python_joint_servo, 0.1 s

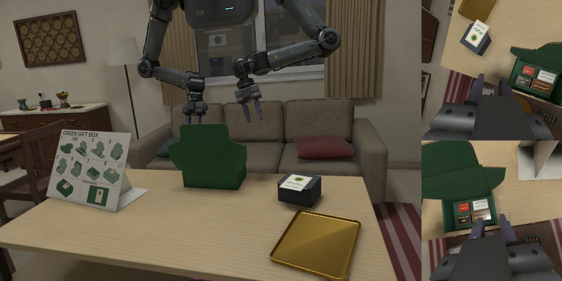R joints -1 31 -80 109 61 -60 25, 267 -102 214, 51 -1 -86, -2 -100 0, 36. L joints 6 41 -61 120 -8 -91 77, 302 181 269, 32 26 -91, 10 -97 -24, 35. Torso joints 748. Base. Camera 1464 399 545, -90 -32 -29, -30 95 -10
right.servo_j([-0.017, 0.538, -1.393, 1.902, 1.058, -1.044, 0.433])
right.gripper.move(0.036)
left.servo_j([0.096, 0.723, -1.072, 2.103, -0.136, -1.593, 1.346])
left.gripper.move(0.035)
torso.move(0.748)
base.move(0.000, 0.000, 0.000)

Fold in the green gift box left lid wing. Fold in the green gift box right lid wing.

right.servo_j([0.106, 0.580, -1.533, 1.910, 1.040, -1.102, 0.563])
left.servo_j([0.097, 0.724, -1.072, 2.104, -0.139, -1.590, 1.341])
